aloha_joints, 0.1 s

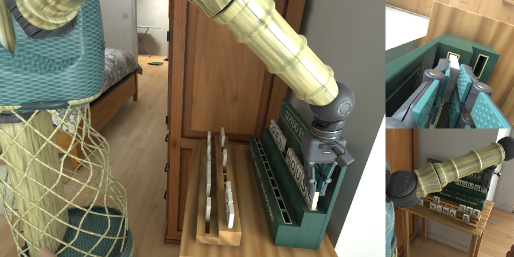R joints 118 52 25 80 122 47 -73, 809 -579 195, 13 7 -99, -97 19 -11, 12. Torso joints 772. Base. Camera 406 -1099 581, 13 91 -40, 99 -12 6
[2.065, 0.911, 0.440, 1.401, 2.135, 0.816, -1.268, 0.10, 0.772, 0.000, 0.000, 0.000]

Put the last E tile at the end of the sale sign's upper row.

[2.068, 0.897, 0.424, 1.408, 2.113, 0.800, -1.242, 0.07, 0.772, 0.000, 0.000, -0.001]
